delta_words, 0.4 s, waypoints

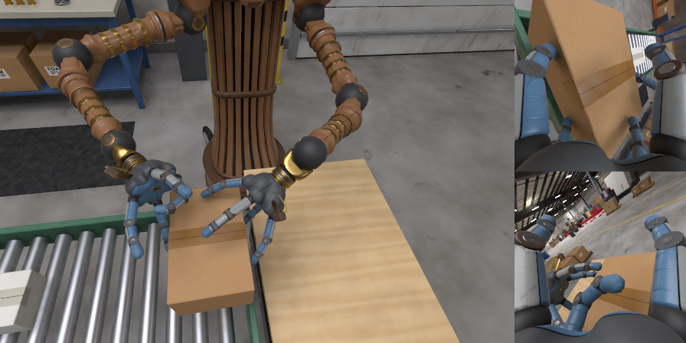R -133 550 274, 70 6 -71, -16 98 -8, 195, tips 0 -110 179, 110 0 179, 20 158 142, 26 0 114. L -37 656 319, -68 62 -39, -39 -76 -52, 195, tips 0 110 179, 108 1 179, -1 -111 178, -110 0 179. Camera 958, 4 79 61, 100 -5 0

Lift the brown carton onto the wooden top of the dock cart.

R right 111 up 3 away 25 tipaway 1 ccw 2 tipright 2i500500500m493488515r500500500 L right 73 up 21 away 17 tipnear 2 cw 3 tipleft 4 close 8t500500500i469524504m484546507r500500500
